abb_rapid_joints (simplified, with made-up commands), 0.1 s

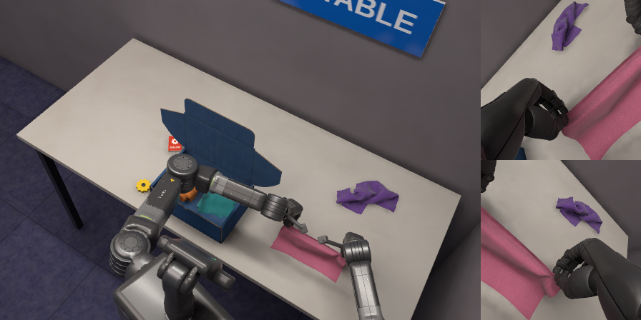R joints 72 33 -74 85 57 -63 29, 582 -122 869, -7 -3 -100, 92 39 -8, 0, tips 15 48 121, 22 58 125, 4 55 124, -12 52 122, -28 54 109. L joints 79 29 -88 97 46 -77 76, 534 80 869, -8 -1 -100, -100 -5 8, 0, tips 16 -45 122, 20 -58 125, 4 -55 123, -13 -53 122, -28 -55 109. Torso joints 284. Base. Camera -176 -316 2297, 44 40 -81, 71 -70 4
T_ROB_R: MoveAbsJ [71.6,33.2,-73.8,85.0,57.0,-63.4,29.0], v10, fine, tool0;
T_ROB_R: g_MoveTo 0.0;
T_ROB_R: Set_thumb [15.3,47.7,121.1];
T_ROB_R: Set_index [22.2,57.5,124.7];
T_ROB_R: Set_middle [4.5,55.3,124.3];
T_ROB_R: Set_ring [-12.4,52.1,121.9];
T_ROB_R: Set_little [-27.8,54.0,109.5];
T_ROB_L: MoveAbsJ [79.2,28.8,-88.1,96.7,46.4,-77.0,75.7], v10, fine, tool0;
T_ROB_L: g_MoveTo 0.0;
T_ROB_L: Set_thumb [16.1,-44.9,121.7];
T_ROB_L: Set_index [20.0,-58.4,125.2];
T_ROB_L: Set_middle [3.7,-54.7,122.8];
T_ROB_L: Set_ring [-12.5,-52.9,121.8];
T_ROB_L: Set_little [-27.7,-54.8,109.3];
Set_torso [283.6];
Set_base [0.0,0.0,0.0];

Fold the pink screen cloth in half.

T_ROB_R: MoveAbsJ [70.6,30.9,-74.1,80.4,55.8,-60.4,27.3], v200, fine, tool0;
T_ROB_R: Set_thumb [18.2,67.1,111.0];
T_ROB_R: Set_index [20.3,42.6,118.6];
T_ROB_R: Set_middle [4.8,48.5,121.3];
T_ROB_R: Set_ring [-12.4,52.5,121.9];
T_ROB_R: Set_little [-27.7,54.4,109.5];
T_ROB_L: MoveAbsJ [77.7,28.0,-88.5,92.6,45.0,-73.9,74.0], v200, fine, tool0;
T_ROB_L: Set_thumb [18.9,-66.4,110.6];
T_ROB_L: Set_index [19.9,-42.3,118.8];
T_ROB_L: Set_middle [4.1,-51.3,121.3];
T_ROB_L: Set_ring [-12.6,-52.9,121.8];
Set_base [0.1,-0.1,0.0];
